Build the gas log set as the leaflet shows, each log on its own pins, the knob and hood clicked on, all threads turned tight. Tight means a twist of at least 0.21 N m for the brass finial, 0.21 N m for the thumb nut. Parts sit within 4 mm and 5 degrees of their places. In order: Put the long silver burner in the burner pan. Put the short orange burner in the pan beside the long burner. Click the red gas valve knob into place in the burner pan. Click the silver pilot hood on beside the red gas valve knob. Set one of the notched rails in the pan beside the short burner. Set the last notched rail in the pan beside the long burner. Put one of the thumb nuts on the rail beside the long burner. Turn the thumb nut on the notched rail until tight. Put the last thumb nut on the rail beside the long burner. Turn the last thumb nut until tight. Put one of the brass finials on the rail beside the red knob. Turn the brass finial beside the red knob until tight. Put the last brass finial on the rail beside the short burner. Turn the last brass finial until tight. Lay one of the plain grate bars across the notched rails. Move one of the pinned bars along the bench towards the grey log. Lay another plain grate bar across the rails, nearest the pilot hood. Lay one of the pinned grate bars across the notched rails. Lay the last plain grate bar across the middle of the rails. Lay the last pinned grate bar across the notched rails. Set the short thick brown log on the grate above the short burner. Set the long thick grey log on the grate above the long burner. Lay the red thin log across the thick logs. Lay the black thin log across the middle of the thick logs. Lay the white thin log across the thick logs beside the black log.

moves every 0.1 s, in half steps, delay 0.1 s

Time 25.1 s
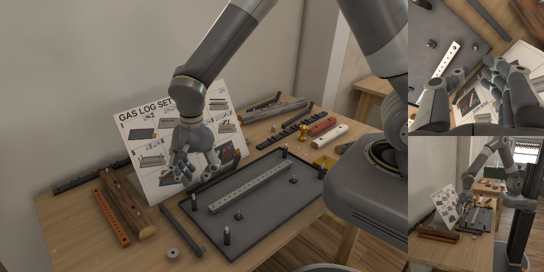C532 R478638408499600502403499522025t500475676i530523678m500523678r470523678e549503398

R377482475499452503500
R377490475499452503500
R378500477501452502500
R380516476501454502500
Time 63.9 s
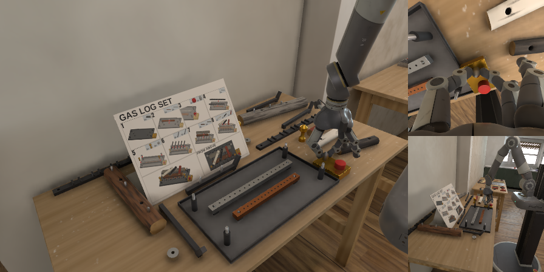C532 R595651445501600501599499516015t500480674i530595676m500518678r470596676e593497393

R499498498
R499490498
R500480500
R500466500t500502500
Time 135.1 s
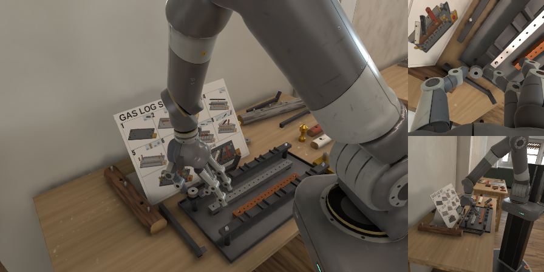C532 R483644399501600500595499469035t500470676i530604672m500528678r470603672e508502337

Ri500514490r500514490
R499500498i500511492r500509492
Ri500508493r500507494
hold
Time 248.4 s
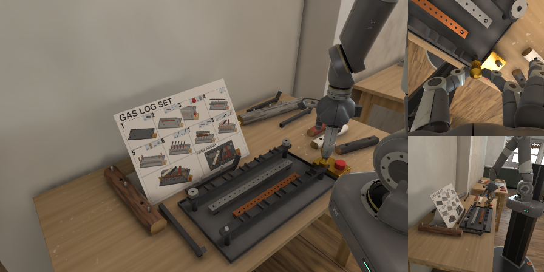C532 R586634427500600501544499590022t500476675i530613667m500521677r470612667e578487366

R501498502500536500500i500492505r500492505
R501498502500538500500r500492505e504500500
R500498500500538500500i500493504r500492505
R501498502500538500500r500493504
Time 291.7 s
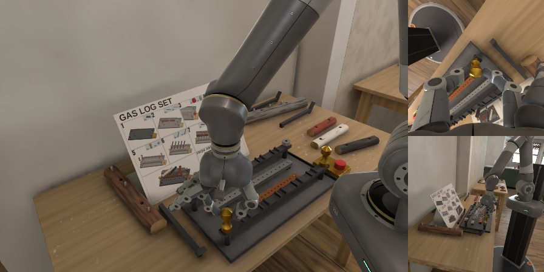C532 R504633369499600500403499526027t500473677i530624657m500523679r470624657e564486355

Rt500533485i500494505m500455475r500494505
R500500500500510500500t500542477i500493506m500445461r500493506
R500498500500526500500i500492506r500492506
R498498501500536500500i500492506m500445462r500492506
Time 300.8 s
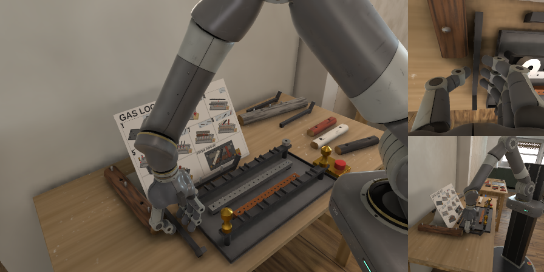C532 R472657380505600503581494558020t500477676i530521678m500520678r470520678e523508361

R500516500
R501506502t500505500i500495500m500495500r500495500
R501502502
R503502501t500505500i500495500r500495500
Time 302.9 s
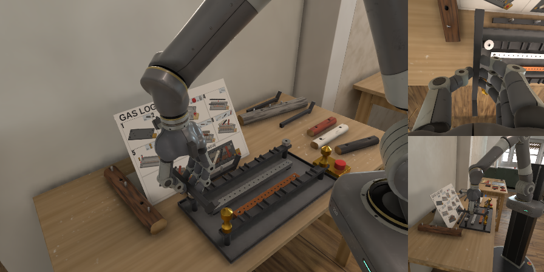C532 R485621384504600504581494558007t500484675i530514678m500515677r470514678e556488354

R589524528
R567550520
R545574514
R530582509
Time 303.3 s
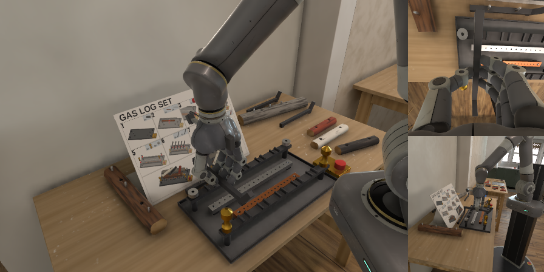C532 R502626390504600504581494558007t500484675i530514678m500515677r470515678e560487354

R516564506
R508536503
R504514500
hold
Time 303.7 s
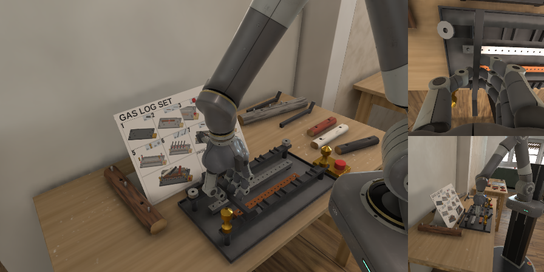C532 R507641391505600503581494558007t500484675i530514678m500515677r470515678e551491359

hold
hold
R500500500
R499506498501500497500
R497508499502500495500
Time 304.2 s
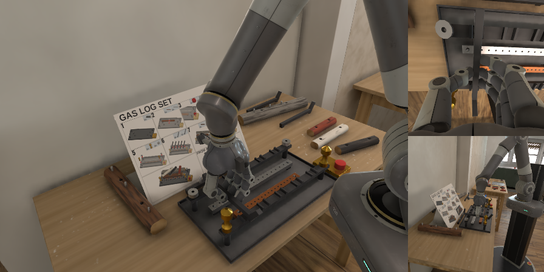C532 R507642391505600504581494558007t500484675i530514678m500515677r470515678e550491359

R497508499
R500508500
R500508500
R500508500
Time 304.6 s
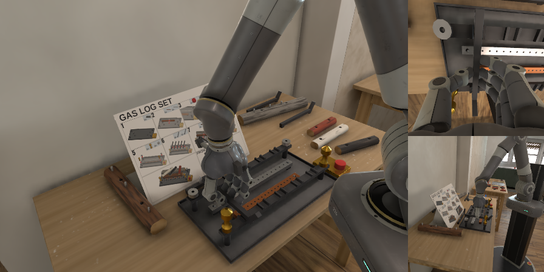C532 R506644391507600505581491558007t500484675i530514678m500515677r470515678e547493360

R499508498
R500506500
R500502500
hold
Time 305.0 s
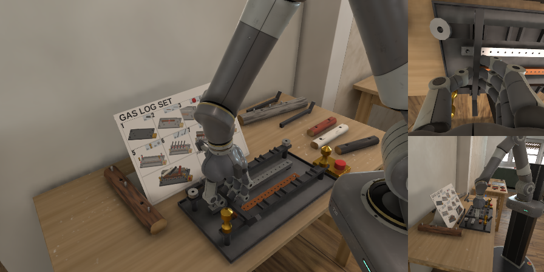C532 R506646391507600505581491558007t500484675i530514678m500515677r470515678e546493361

hold
R500500500t500523489i500486494m500487495r500487495
Rt500504498i500497499m500498499r500498499
Rt500499500i500501500m500501500r500501500
Rt500498500i500502500m500502500r500502500
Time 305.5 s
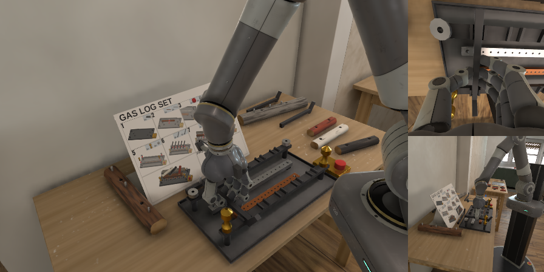C532 R506646391507600505581491558009t500483675i530515678m500515678r470515678e546493361

Rt500497500i500503500m500503500r500503500
hold
Ri500502500m500502500
Ri500502500r500502500
R500494500t500499500i500502500m500501500
R500484500t500498500m500501500
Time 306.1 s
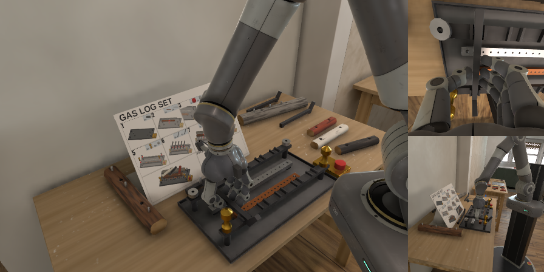C532 R506646391507600505581491558016t500479675i530519678m500519678r470519678e546493361

R500472500m500501500r500501500
R500462500
R500462500
R500470500
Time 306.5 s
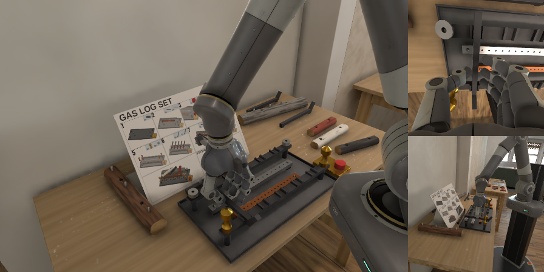C532 R506639391507600505581492558019t500478675i530520678m500520678r470520678e552490358

R500484500
R500494500
Rm500501500
hold
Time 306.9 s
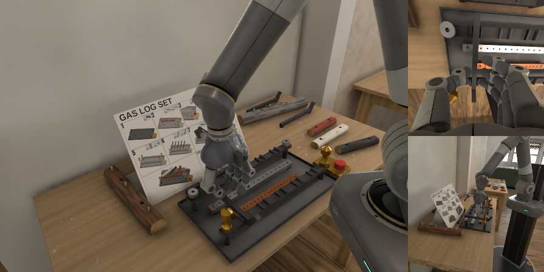C532 R506636391507600505581492558019t500478675i530520678m500520678r470520678e554490357

hold
B500500495
B500500481
B500500465
R501500502 B500500458
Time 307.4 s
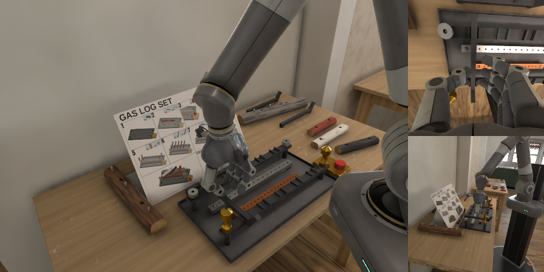C532 R508636395507600504583491555020t500478675i530520678m500521678r470520678e555490359

R501500502 B500500464
B500500480
B496500494
R499500498 B486500501
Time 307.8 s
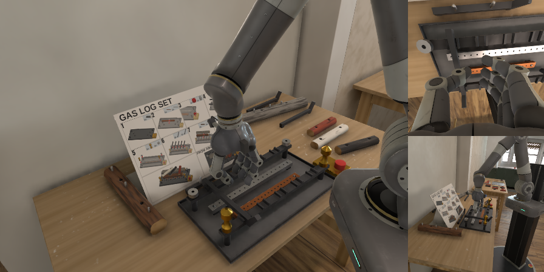C532 R513636403508600503588492547020t500478675i530520678m500521678r470520678e557490363

B474500501
B462500501
B452500500
B445500500
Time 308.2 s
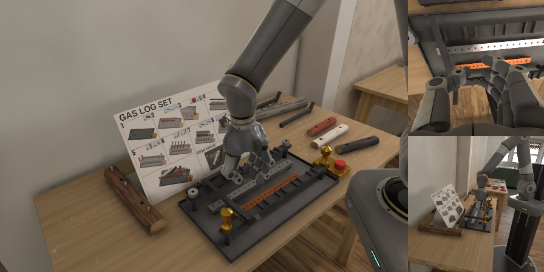C532 R526636401508600504588491548020t500478675i530520678m500521678r470520678e572490361

B441500500
B438500500
B438500500
B441500500
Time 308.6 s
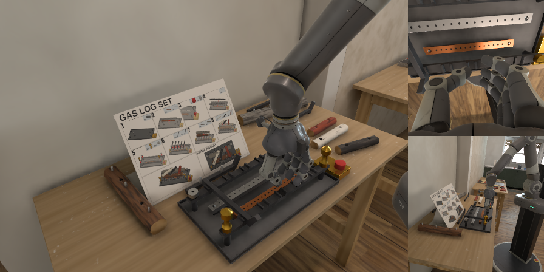C532 R553636399508600504588491548020t500478675i530520678m500521678r470520678e599490359

B446500500
B453500500
B463500500
B474500500
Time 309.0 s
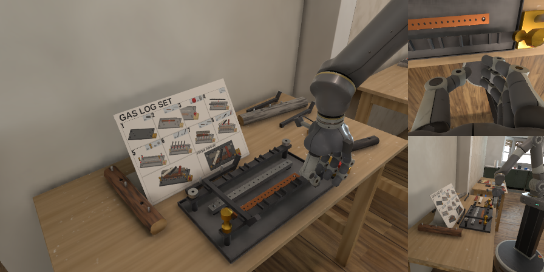C532 R574636397508600504588492548020t500478675i530520678m500521678r470520678e617490357

B486500500
hold
hold
hold
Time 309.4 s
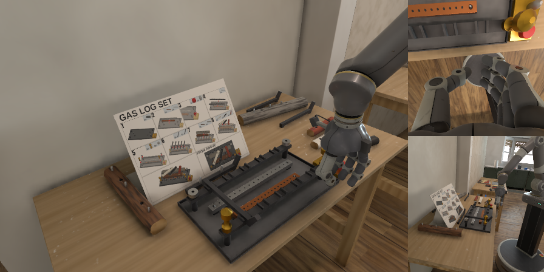C532 R581636396507600504588492548020t500478675i530520678m500521678r470520678e624490356

hold
hold
hold
R494500507501490502500t500497500i500503500m500503500r500503500
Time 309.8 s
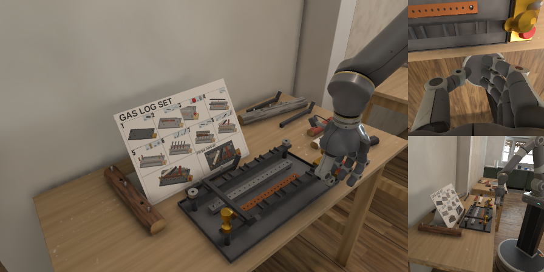C532 R581636396508600504588491548020t500478675i530520678m500521678r470520678e624490356

R486500514500478504500
R477500523499462507500i500503500
R468500533499444509500
R459500543502430510500
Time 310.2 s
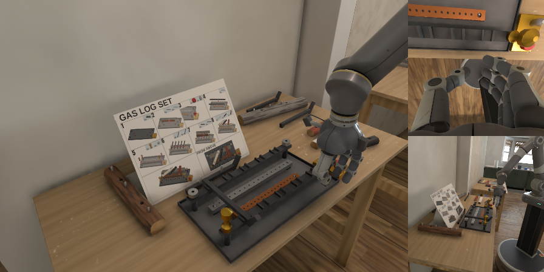C532 R577636400503600504575495566025t500475675i530523678m500523678r470523678e624490360

R452500550505420511500
R450500551507414512500
R450500553510412513500
R449500554512410514500
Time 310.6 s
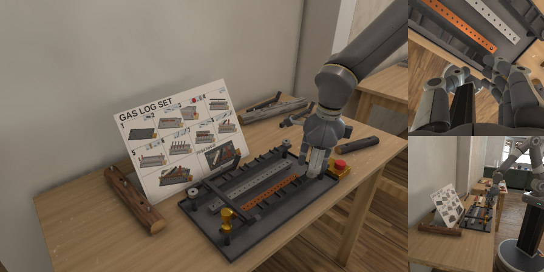C532 R566636411491599507522495597026t500475675i530523678m500524678r470523678e623493368

R444500558516406513500e518520564
R443500560522404512500
R445500560525406513500
R443500556527406513500
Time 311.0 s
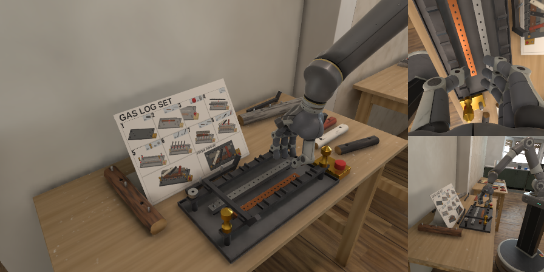C532 R553636424477597509453481586026t500475675i530523678m500524678r470523678e627498383

R442500559531406511500
R443500560534408510500
R444500558539410510500
R445502555541414509500
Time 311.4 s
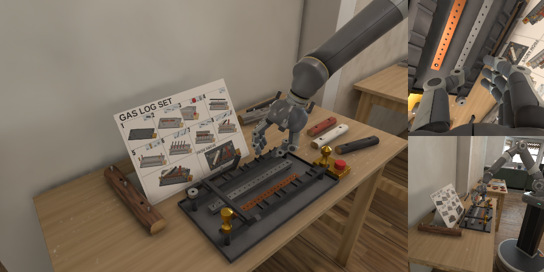C532 R540636437463592510412462528026t500475675i530523678m500524678r470523678e631508398

R447506554541418509500
R453520548538430508500
R462536539533444506500
R472538527526460505500
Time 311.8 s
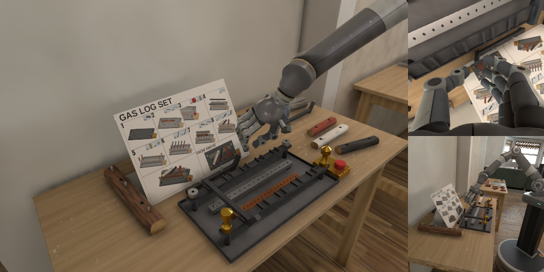C532 R528639449452587511417459463026t500475675i530523678m500524678r470523678e634520412

R483530516517474504500
R492516508510486502500
hold
hold
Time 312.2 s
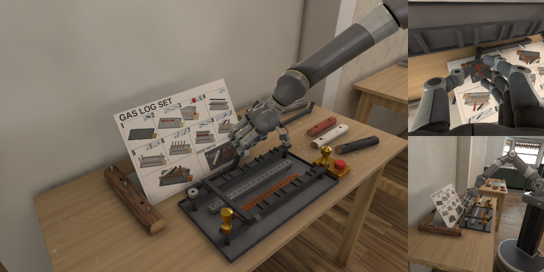C532 R525644452448585512426462445026t500475675i530523678m500524678r470523678e633525415

hold
hold
R498510494
R495520489
